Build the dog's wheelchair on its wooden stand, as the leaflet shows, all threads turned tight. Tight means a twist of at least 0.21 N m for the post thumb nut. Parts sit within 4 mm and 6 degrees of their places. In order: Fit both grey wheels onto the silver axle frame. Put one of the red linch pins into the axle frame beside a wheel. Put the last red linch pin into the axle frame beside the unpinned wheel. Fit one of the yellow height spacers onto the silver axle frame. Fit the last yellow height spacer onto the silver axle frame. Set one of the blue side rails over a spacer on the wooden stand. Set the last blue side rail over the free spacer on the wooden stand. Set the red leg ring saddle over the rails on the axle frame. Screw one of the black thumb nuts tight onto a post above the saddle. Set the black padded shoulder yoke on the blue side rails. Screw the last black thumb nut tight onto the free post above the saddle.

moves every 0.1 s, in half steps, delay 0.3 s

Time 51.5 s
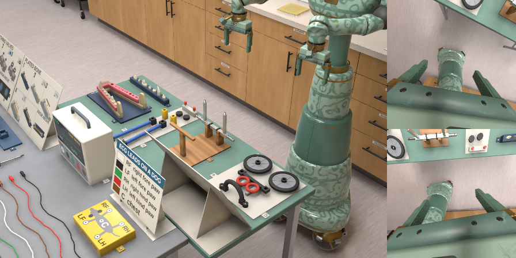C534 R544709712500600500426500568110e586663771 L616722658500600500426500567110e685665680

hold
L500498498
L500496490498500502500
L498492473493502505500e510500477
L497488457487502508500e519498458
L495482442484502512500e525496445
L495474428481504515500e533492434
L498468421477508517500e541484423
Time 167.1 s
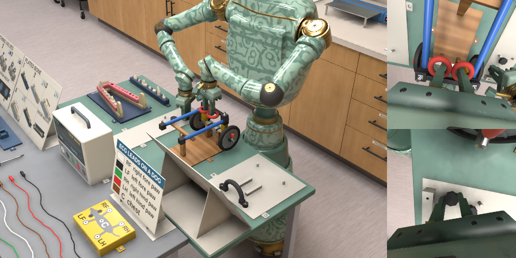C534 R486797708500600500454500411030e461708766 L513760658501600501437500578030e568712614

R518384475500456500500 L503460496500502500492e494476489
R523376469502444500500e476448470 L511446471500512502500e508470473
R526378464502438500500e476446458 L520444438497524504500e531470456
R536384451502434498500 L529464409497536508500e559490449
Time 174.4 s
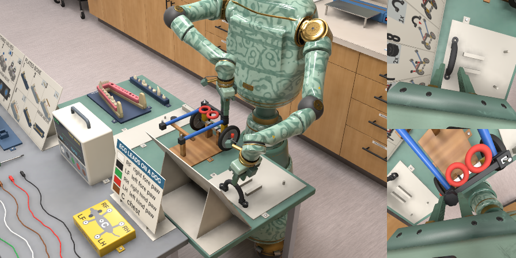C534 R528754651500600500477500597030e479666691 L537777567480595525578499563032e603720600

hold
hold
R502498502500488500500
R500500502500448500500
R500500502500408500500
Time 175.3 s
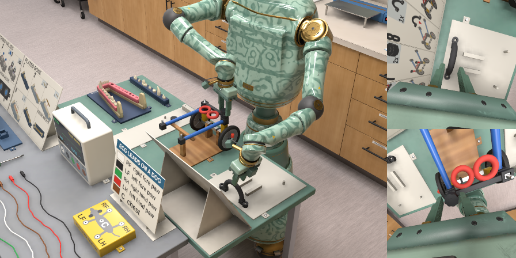C534 R528754651500600500443500582040e477669692 L537777567480595525578499563032e603720600

R502500502500386500500
R502500502500386500500
R500500500500388500500
R500500500500388500500
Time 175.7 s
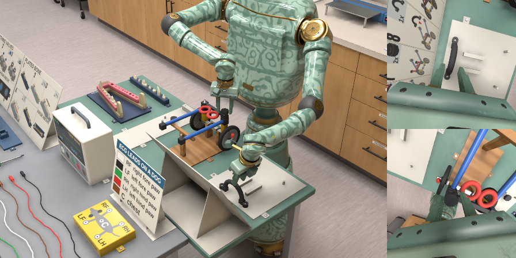C534 R528754651500600500401500513040e475676694 L537777567480595525578499563032e603720600

R502498500500386500500
R502498502500386502500e499532506
R500500502500388500500
R500500500500388500500
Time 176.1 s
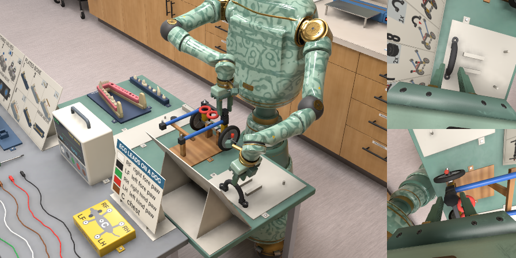C534 R528754651501600501425501434040e474682695 L537777567480595525578499563032e603720600

R500500500498388500500
R502500500498386500500
R502500502500386500500e503532507
R500498502500388500500
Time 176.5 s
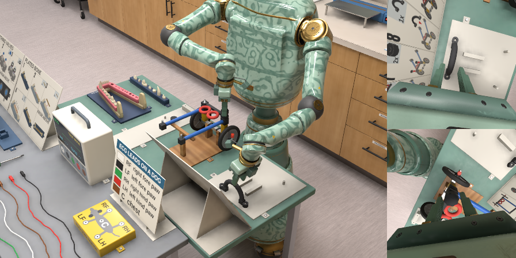C534 R528754651500600501500501400040e474688697 L537777567480595525578499563032e603720600

R500498500500388500500
R502500500500386500500
R502500500500386500500e507532507
R500500500498388500500
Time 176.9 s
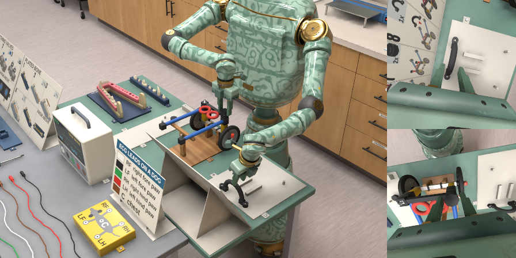C534 R528754651500600501567500426040e474695698 L537777567480595525578499563032e603720600

R500500502498388500500
R502500502500388500500
R502498500500386500500e509530506
R500498500500396500500
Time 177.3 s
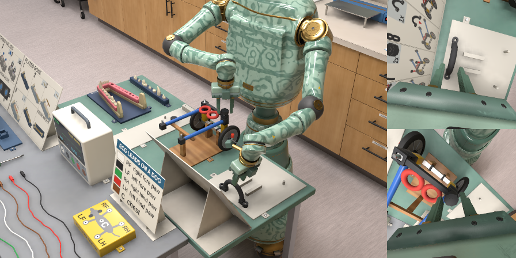C534 R528754651500600500599500512040e475701700 L537777567480595525578499563032e603719600

R500500502500438500500
R502500500500480500460
R502500500
hold
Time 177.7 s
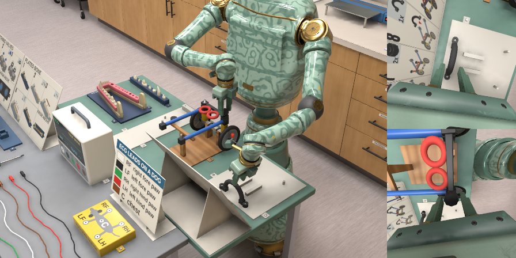C534 R528754651500600500566499575040e477706701 L537777567480595526578499563032e603720600

hold
R500500500500512500500
R500500500500554500500
R500500502500594500500
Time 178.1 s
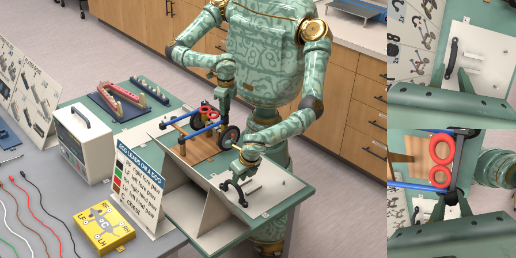C534 R528754651500600500551499586030e477707701 L537777567480595525578499563032e603720600

R500500502500612502500e493474495
R500500502500616502500
R500500500500616500500
R500500500500616500500
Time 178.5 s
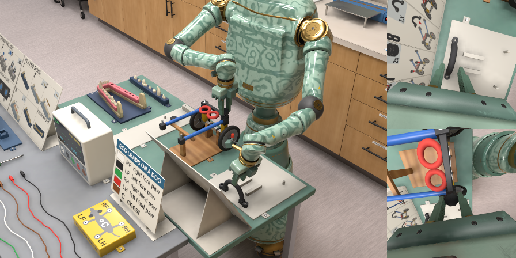C534 R528754651500600500572499569030e476704701 L537777567480595525578499563032e603720600

R500500502500616500500
R500500502500616500500
R500500502502616500500e497476493
R500500502502616500500
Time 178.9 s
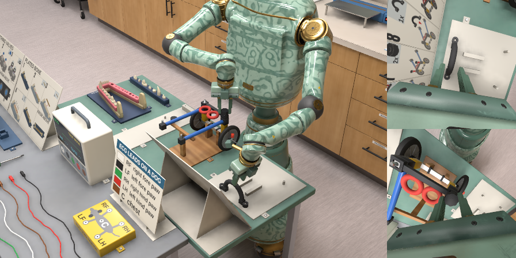C534 R528754651500600500598500479030e475698699 L537777567480595525578499563032e603719601

R500500502500618500500
R500500500500616502500
R500500500502616500500
R500500500500616500500
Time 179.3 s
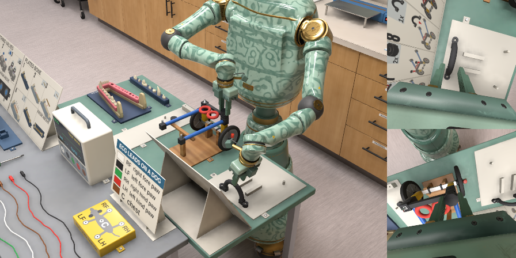C534 R528754651500600500547500412030e474692698 L537777567480595526578499563032e603720601

R500500502500616500500e501478494
R500500502500616500500
R500500500500618500500
R500500500500618500500
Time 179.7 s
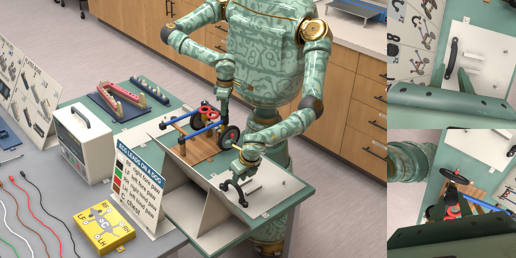C534 R528754651500600500463500407030e474685696 L537777567480595525578499563032e603720600

R500500500500616500500
R500500500500616500500
R500500500500616500500
R500502502500616500500
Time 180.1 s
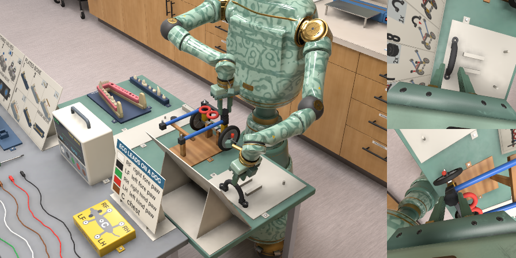C534 R528754651500600500409500459030e474679695 L537777567480595525578499563032e603720600

R500502502500616500500e509474493
R500502502500618500500
R500502502500616500500
R500502502500604500500
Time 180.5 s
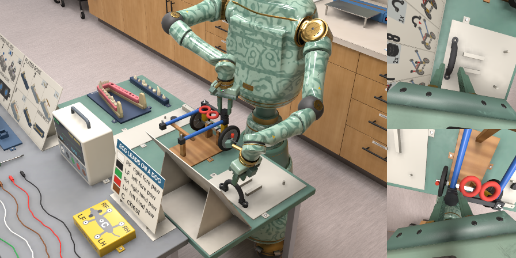C534 R528754651500600500415500552030e476672693 L537777567480595525578499563032e603720600

R498502502500564502500
hold
hold
R500500502500500500500
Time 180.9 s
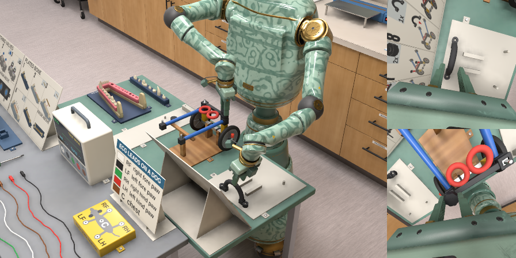C534 R528754651501600500482500598030e479666691 L538777567480595526578499563032e603720601

hold
hold
hold
hold
